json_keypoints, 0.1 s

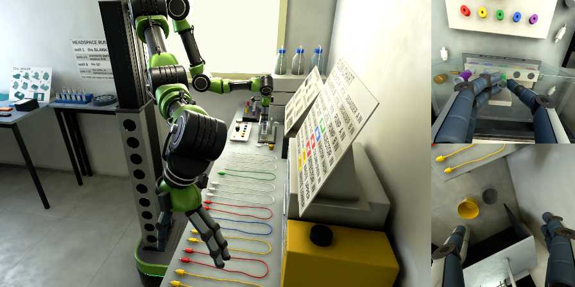R 342 -878 322, 17 -27 -95, 91 -33 26, 126, tips 0 -75 146, 12 74 147, -12 74 147. L 522 299 110, 0 0 -100, 8 100 0, 6, tips 0 13 145, 12 -11 146, -12 -9 147. Base. Camera 458 -1247 757, -13 87 -47, 99 13 -3
{"right": {"points": [321.4, -846.2, 435.9, 275.3, -854.4, 303.4, 408.1, -902.6, 340.8], "thumb": [0.0, -74.8, 145.6], "index": [11.5, 73.6, 146.7], "middle": [-11.5, 73.6, 146.7]}, "left": {"points": [521.9, 298.8, 229.7, 522.7, 311.8, 109.7, 520.6, 286.0, 109.6], "thumb": [0.0, 13.4, 145.3], "index": [11.5, -10.7, 146.4], "middle": [-11.5, -8.6, 146.8]}, "base": [0.0, 0.0, 0.000]}

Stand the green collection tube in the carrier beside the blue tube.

{"right": {"points": [321.1, -846.2, 435.9, 275.1, -854.5, 303.4, 407.8, -902.7, 340.8]}, "left": {"points": [521.1, 294.2, 230.0, 521.6, 304.3, 110.0, 519.9, 284.4, 110.0], "thumb": [0.0, 7.4, 143.4], "index": [11.5, -6.9, 145.2], "middle": [-11.5, -4.7, 145.4]}, "base": [-0.1, 0.1, 0.000]}
